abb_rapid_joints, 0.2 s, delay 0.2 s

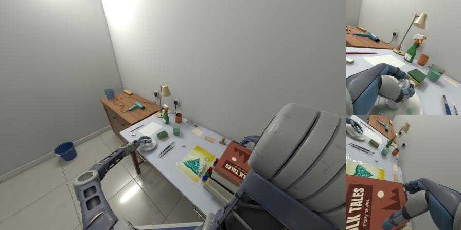R joints 40 0 -14 125 47 42 -86, 496 -381 346, 0 0 -100, 100 0 0, 81, tips 13 -10 103, 18 89 104, 3 90 105, -11 90 102. L joints 52 106 75 67 1 24 -28, 868 163 57, 15 -94 -30, -99 -16 0, 21, tips 13 -23 104, 20 -56 106, 5 -57 105, -8 -36 47. Torso joints 535. Camera 151 -4 796, 83 -4 -56, -5 -100 0
T_ROB_R: MoveAbsJ [39.7,-0.2,-14.2,124.7,46.6,41.9,-85.9], vmax, fine, tool0;
T_ROB_R: g_MoveTo 80.6;
T_ROB_R: Set_thumb [12.5,-10.3,103.3];
T_ROB_R: Set_index [17.8,89.0,104.3];
T_ROB_R: Set_middle [3.3,89.6,105.3];
T_ROB_R: Set_ring [-10.6,89.9,102.2];
T_ROB_L: MoveAbsJ [52.3,106.2,75.2,66.6,0.6,24.3,-28.3], vmax, fine, tool0;
T_ROB_L: g_MoveTo 21.0;
T_ROB_L: Set_thumb [13.0,-23.0,104.4];
T_ROB_L: Set_index [19.9,-56.3,105.6];
T_ROB_L: Set_middle [5.2,-56.9,105.0];
T_ROB_L: Set_ring [-8.3,-35.8,46.6];
Set_torso [535.3];

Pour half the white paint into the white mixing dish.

T_ROB_L: MoveAbsJ [49.3,91.5,62.7,74.4,-1.6,12.6,-22.0], vmax, fine, tool0;
T_ROB_L: g_MoveTo 6.4;
T_ROB_L: Set_thumb [13.7,-34.0,101.4];
T_ROB_L: Set_index [18.9,-50.3,104.1];
T_ROB_L: Set_middle [5.1,-51.2,103.0];
T_ROB_L: Set_ring [-8.3,-35.3,46.9];
